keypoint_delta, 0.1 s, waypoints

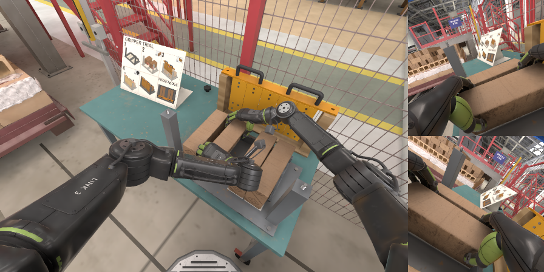R 134 571 509, -32 95 6, -79 -30 54, 63, tips 16 8 125, 20 86 126, 3 86 126, -13 85 122, -29 85 109. L 37 566 381, -3 88 47, 78 31 -54, 63, tips 12 -6 124, 21 -83 126, 4 -84 126, -13 -84 122, -28 -84 109. Base. Head 0 50. Camera 680, 0 77 64, 100 0 0

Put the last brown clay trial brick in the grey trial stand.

R498505498518506488485495509t499489499i500511500m500508500r500508500l500510498 L501506501512506489486494509t501507500i500489500m501490500r500489500l501491499 B500500500 E503499
